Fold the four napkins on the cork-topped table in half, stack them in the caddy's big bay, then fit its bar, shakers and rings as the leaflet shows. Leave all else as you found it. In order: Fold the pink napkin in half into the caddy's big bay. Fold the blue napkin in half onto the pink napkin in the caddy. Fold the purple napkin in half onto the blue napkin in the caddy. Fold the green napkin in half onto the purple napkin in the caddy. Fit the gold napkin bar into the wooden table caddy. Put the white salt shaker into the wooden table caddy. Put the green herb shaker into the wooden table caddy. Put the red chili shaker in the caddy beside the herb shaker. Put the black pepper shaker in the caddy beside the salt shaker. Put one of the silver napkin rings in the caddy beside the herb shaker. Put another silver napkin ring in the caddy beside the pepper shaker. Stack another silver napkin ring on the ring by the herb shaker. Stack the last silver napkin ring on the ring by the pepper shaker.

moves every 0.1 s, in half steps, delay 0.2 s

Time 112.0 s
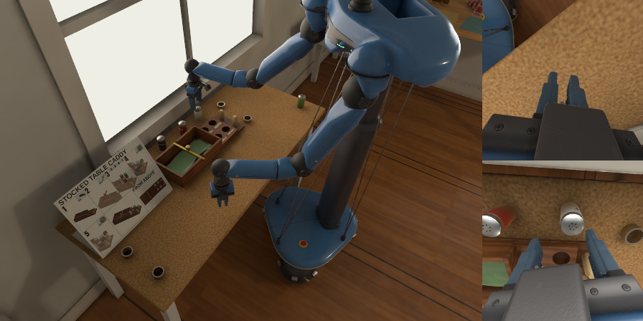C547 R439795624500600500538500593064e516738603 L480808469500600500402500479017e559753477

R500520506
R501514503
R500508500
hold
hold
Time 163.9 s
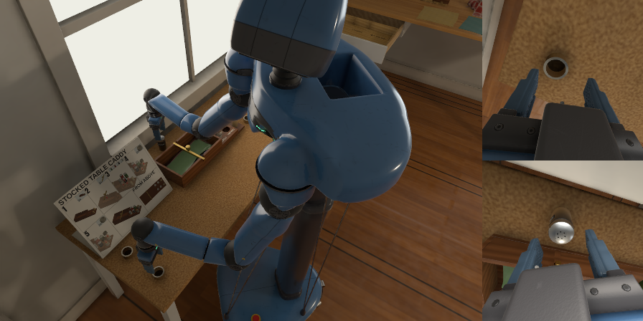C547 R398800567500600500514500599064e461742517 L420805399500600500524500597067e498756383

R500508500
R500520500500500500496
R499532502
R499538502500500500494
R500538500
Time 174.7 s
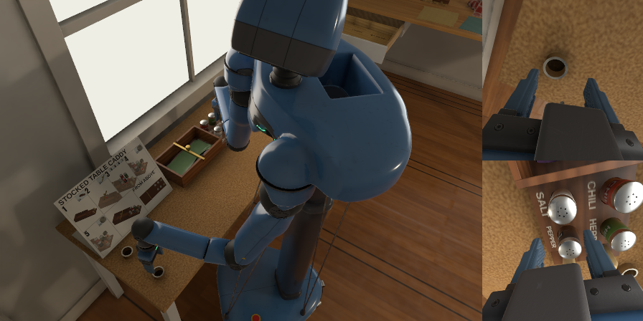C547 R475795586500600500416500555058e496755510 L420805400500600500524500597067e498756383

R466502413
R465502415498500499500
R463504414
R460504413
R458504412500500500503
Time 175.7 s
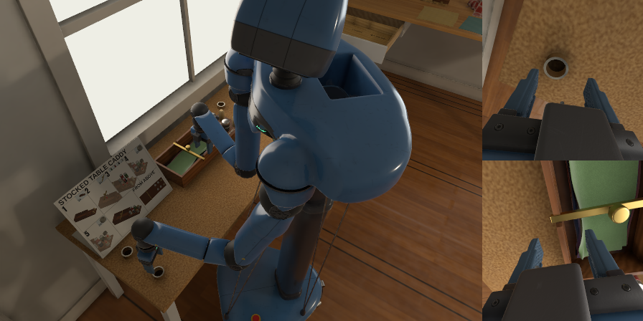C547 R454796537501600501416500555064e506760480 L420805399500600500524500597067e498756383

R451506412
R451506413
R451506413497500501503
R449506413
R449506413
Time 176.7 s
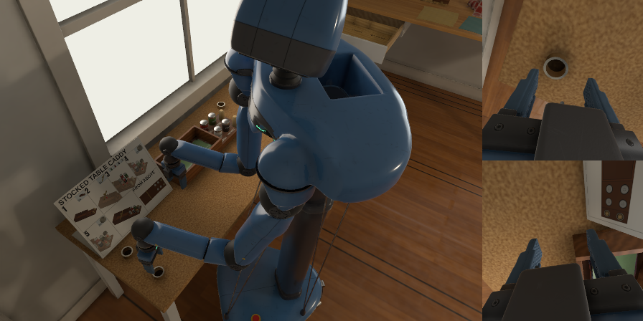C547 R428800487501600501416501555067e505760483 L420805399500600500524500597067e498756383

R449506417 L501502498
R451506418 L501502496
R451506418 L501504496
R449506419499500502500 L501504496
R448508421 L501504496
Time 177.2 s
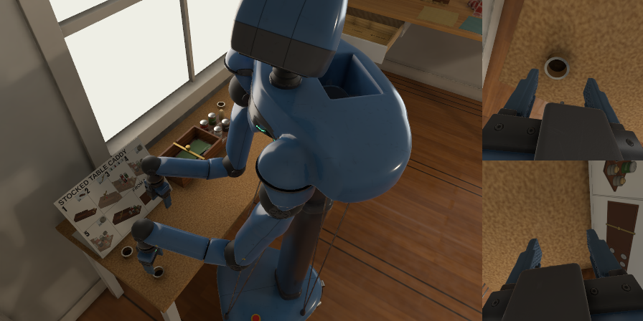C547 R415802464501600500417501555067e491759481 L420805399500600500524500597067e498756383

R448508421 L502504494500498500500
R450506420 L502504494
R450506420 L502504494
R450508422 L502506494
R451508424 L501506496
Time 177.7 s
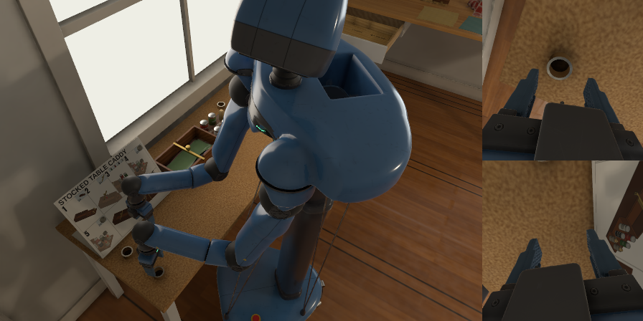C547 R401804441501600501417500555067e474754471 L421807397500600500523500597067e499756383

R456508428 L503506497
R466510445 L503508497
R476512462 L501510498
R486518477 L500514500
R490522487 L500518500
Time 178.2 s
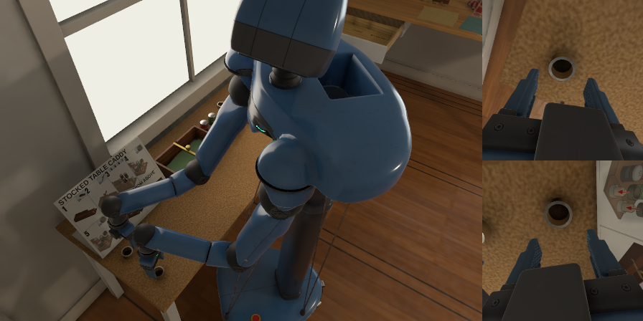C547 R389807422501600501417500555067e459745459 L421809396500600500523500597067e500756382

R494520493 L500516500
R498516495 L500512500
R499508497
hold
hold
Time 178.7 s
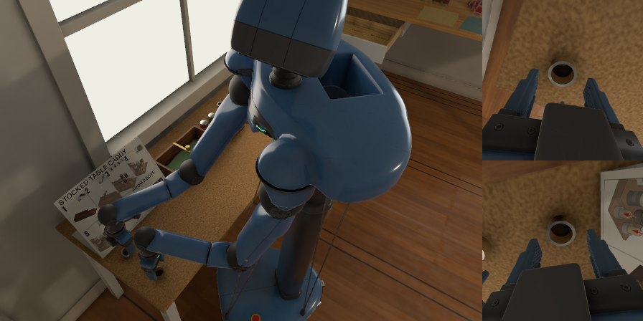C547 R386813418500600500417500555067e455741456 L421813396500600500523500597067e500756382

R500500500 L502500501
hold
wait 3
L499500502
hold
hold
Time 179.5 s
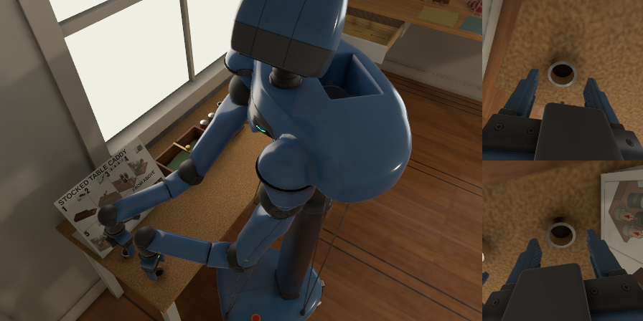C547 R386813418500600500416500555067e455741456 L421813396500600500523500597067e500756382

hold
R500506500 L500504500
R500512500500500500497 L501512498500500500497
R501520498 L501520498501500498497
R503526499 L500526500
R503528499 L500526500
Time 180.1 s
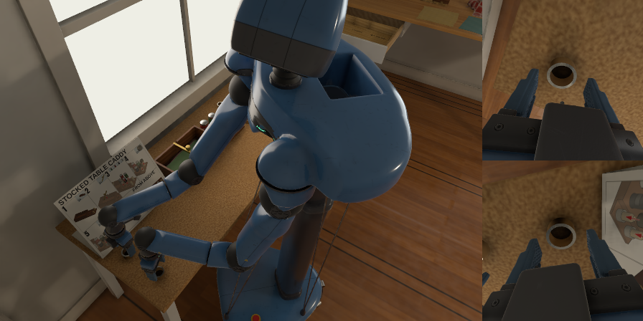C547 R386815418500600500416500555067e454741456 L421815396500600500523500597067e500756382

R502524501 L500524500
R502518501 L502518501
R500514500 L502512501
L500506500
hold
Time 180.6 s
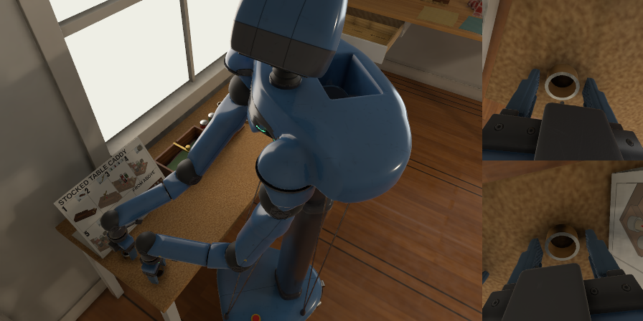C547 R387822417500600500416500555064e453739455 L421822396501600500523500597064e499756382

L500500500500500500497
R502500501500500500460 L500500500500500500460
R502500501500500500460 L500500500500500500460
R500500500500500500460 L500498500500500500460
R500498500500500500460 L502498501500500500460
R500498500500500500460 L502500501500500500460
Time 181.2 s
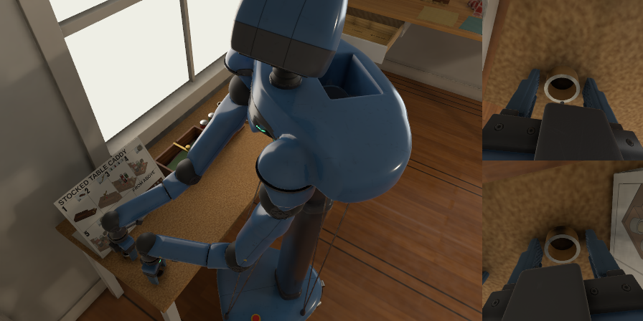C547 R387823417500600500416500555061e453739455 L421823396501600500523500597060e499756382

R500500500500500500490 L500500500500500500490
R500500500500500500490 L500500500499500502490
R500498500500500500490 L500500500499500502490
hold
hold
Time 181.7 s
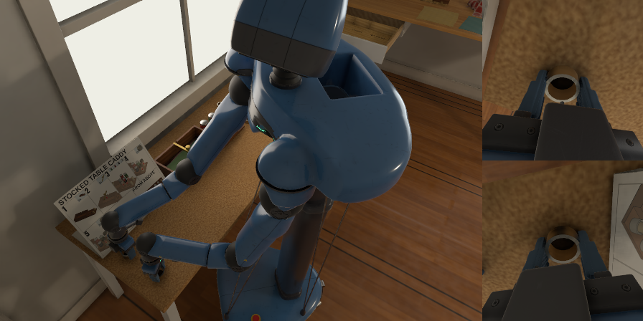C547 R386823417500600500416500555045e452739455 L421822396500600500523500597045e500756382

hold
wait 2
R503488499 L501490498
R503474499 L503478499
R504460501 L503466499
R506450502 L504456500
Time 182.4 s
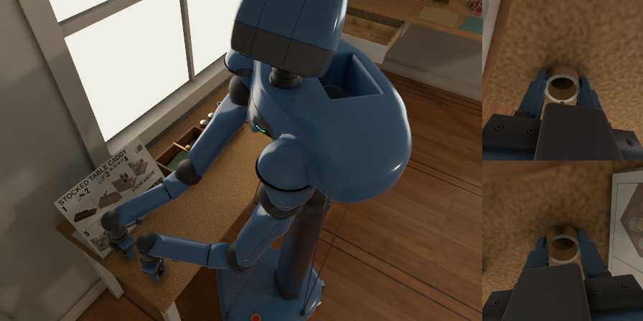C547 R387821417500600500417500555045e453739455 L421821396500600500523500597045e500756382

R506444500 L504450500
R506440500500500500500 L504450500501500498500
R506440502 L504450500
R506442502 L503450499
R506446500 L503454499
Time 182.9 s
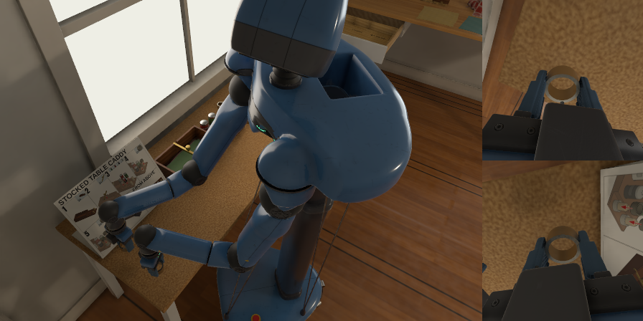C547 R388806418500600500417500555045e457743457 L422808396500600500523500597045e501756382

R506452500 L503458499
R504462501 L503468499
R502474501 L503478499
R500486500 L500488500
hold
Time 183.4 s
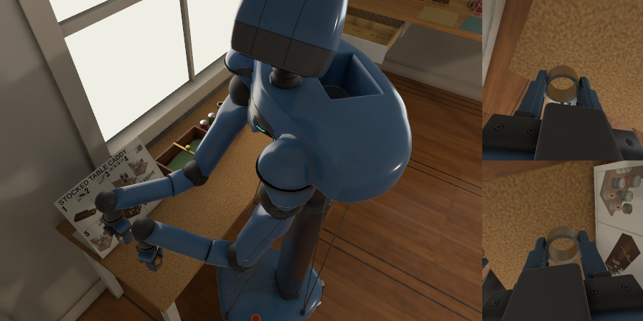C547 R389793418500600500417500555045e458744458 L423797395500600500523500597045e500756382

hold
hold
hold
B497497498
B492491494
B486484491
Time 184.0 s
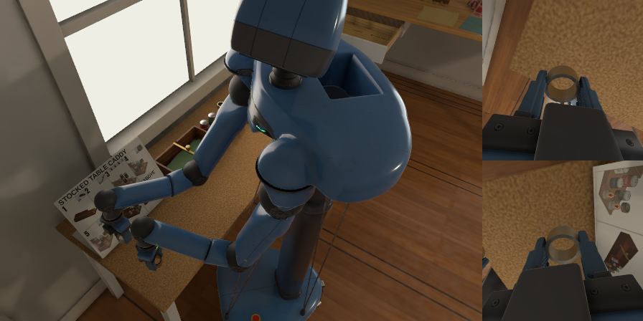C547 R389792418500600500417500555045e458744458 L423796396500600500523500597045e499756382

L504496506 B481478487
B476473484
B472469481
B468466479
B466464477
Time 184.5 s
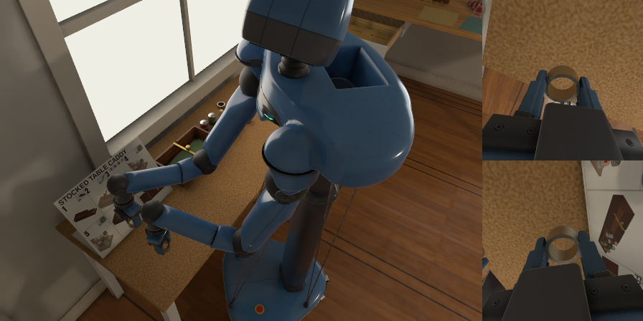C547 R396792438500600500419500559045e466743472 L429796414501600500528500596045e504756395

B465463476
B465462476
B465462477
B467464478
B470467479
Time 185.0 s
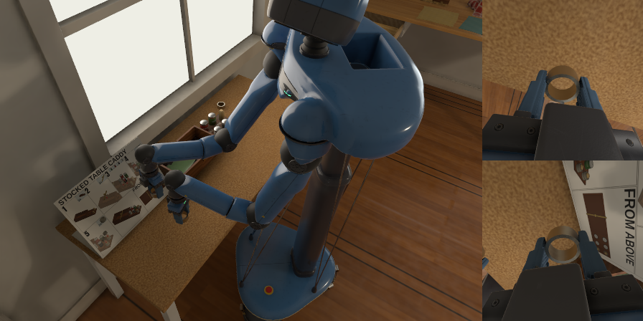C547 R413792474500600500425500566045e484744501 L443796447500600500536500593045e516756421

B473471481
B477475485
B482480488
B488486491
B493493495
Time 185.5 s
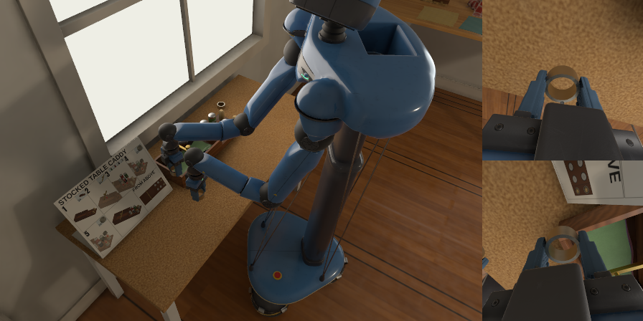C547 R428792502500600500430500571045e502744525 L457796473500600500543500590045e527756442

B497497498
B498494497
B495487494
B491479491
B487472488
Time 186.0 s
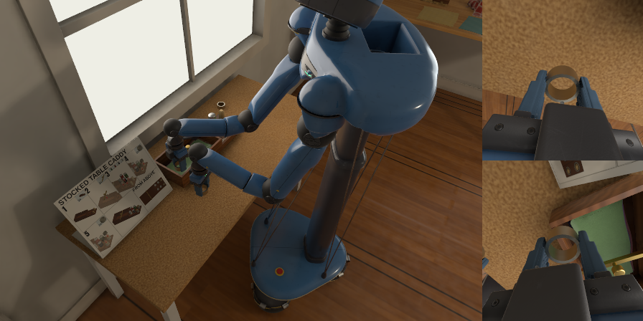C547 R431792508500600500431500573045e507744531 L459797479501600501544499590045e530756448

B484466485
B482462482
B481458480
B480456480
B479454479
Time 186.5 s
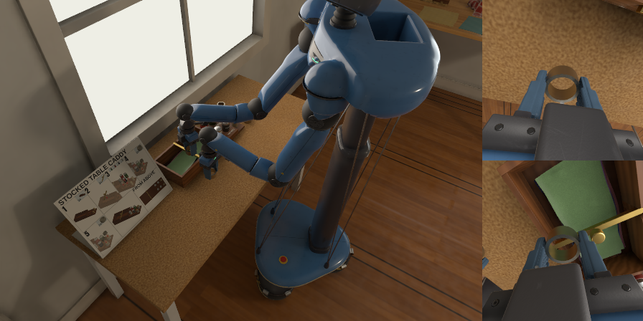C547 R442792535500600500436500576045e518744551 L468796504500600500550500587045e536756466

B478453478
B478454479
B480457480
B481460481
B483464483
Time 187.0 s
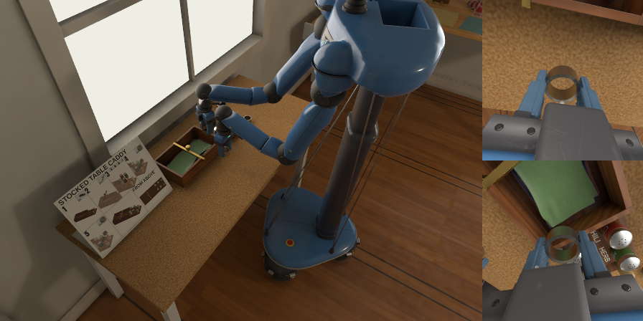C547 R459792571500600500442500581045e536744580 L483796538500600500556500583045e548756495

B486469486
B489475488
B492482491
B495489495
hold
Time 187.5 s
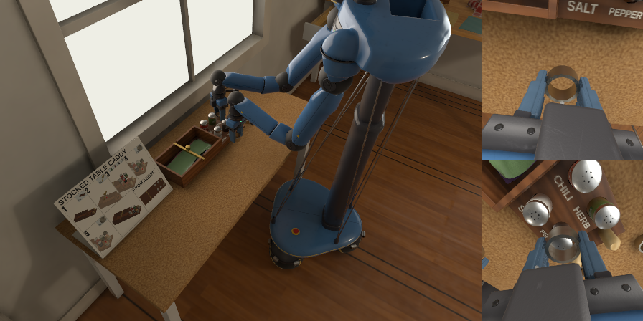C547 R473792595500600500447500585045e551744601 L494796560500600500561500579045e557756515

hold
hold
hold
hold
hold
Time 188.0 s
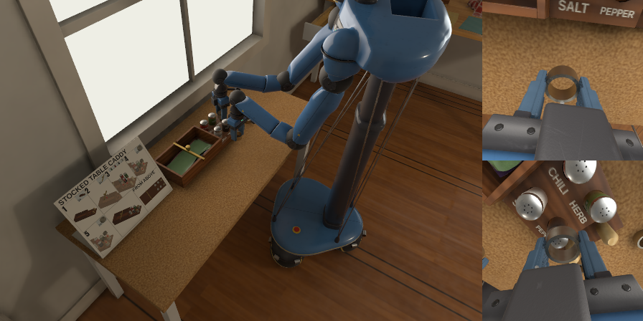C547 R474792596500600500447500585045e553744604 L495796562501600500562499579045e559756518

hold
hold
hold
R500500511500494500500
R500500528500486500500
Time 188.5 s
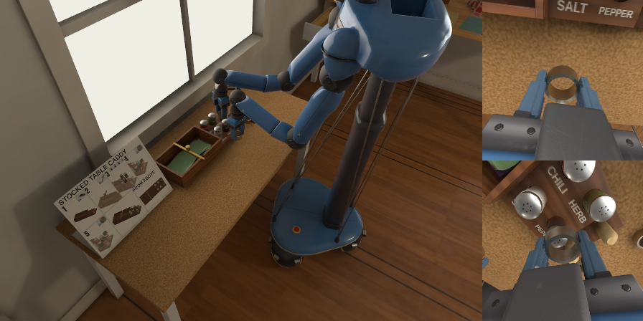C547 R474792597500600500447500585045e553744604 L495796562500600500562500579045e559756518

R498502542500480500500
R496502552500474500500
R496502559500470500500
R498504559500468500500
R497506555502468501500
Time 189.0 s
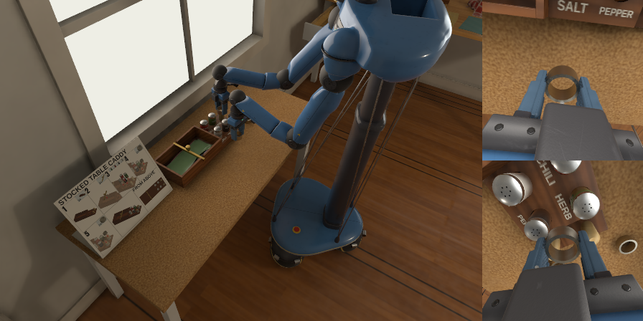C547 R473792607500600500433500574045e553743607 L495796562500600500562500579045e559756518

R497506551502472501500
R498510538500480500500
R498518525500490500500
R499522513
R501524503
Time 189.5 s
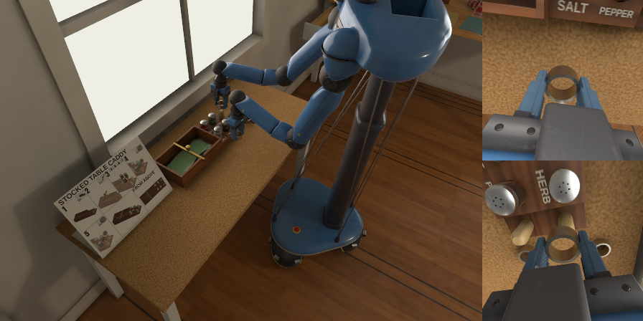C547 R472795620500600500417500555045e552743613 L495796562500600500562500579045e559756518

R501520498
R500514500
R500506500
hold
hold
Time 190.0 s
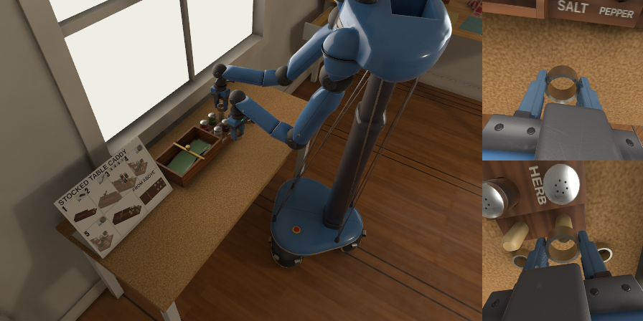C547 R472801621500600500416500555045e552743613 L495796562501600500562500579045e559756518

hold
R502500501
R501506503
R501508503
R499508502
R500510500
R500510500
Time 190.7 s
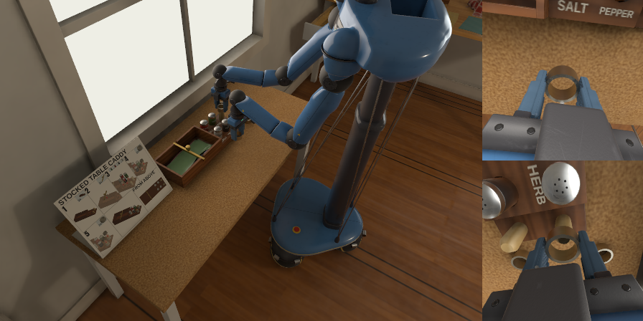C547 R472802621500600500416500555045e552743614 L495796562501600500562500579045e559756518

R500510500
R500508500
R500508500
R500510500
R500510500
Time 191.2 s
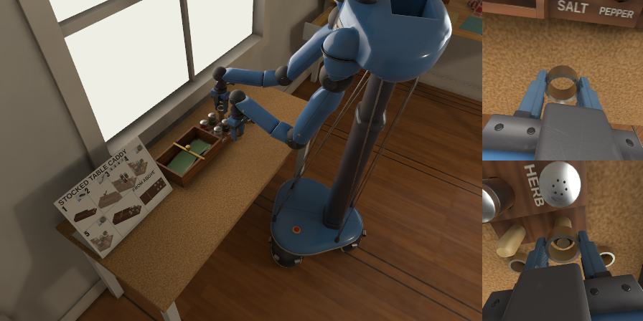C547 R472805622500600500416500555045e552743614 L495796562501600500562500579045e559756518

R502510501
R502510501
R501510498
R500508500
R500508500
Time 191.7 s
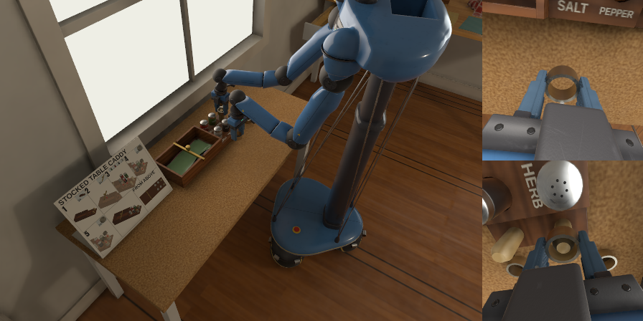C547 R472808622500600500416500555045e552743614 L495796562501600500562500579045e559756518

R500510500
R500510500
R500510500
R500508500
R503508499
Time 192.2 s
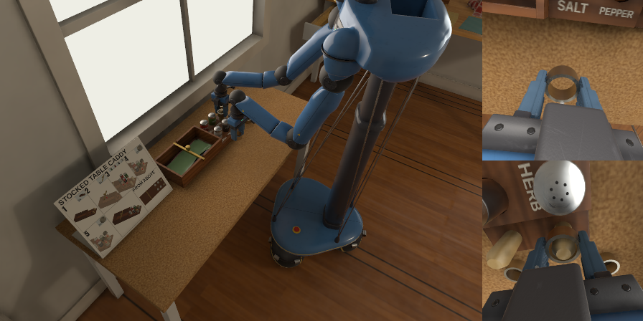C547 R472811622500600500416500555045e551742614 L495796562501600500562500579045e559756518

R503510499
R500512500
R500510500
R500508500
R500510500
